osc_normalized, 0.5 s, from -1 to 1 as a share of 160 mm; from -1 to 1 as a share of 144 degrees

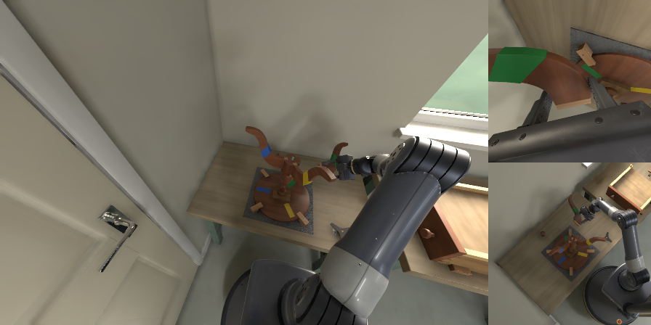R 627 -85 158, 30 64 -71, -80 -23 -55, 61. Base. Camera 18 173 785, 65 18 -74, 26 -97 0

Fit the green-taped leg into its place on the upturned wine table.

[-0.087, 0.276, 0.417, 0.059, -0.110, 0.066, 0.06, 0.000, 0.000, 0.000]
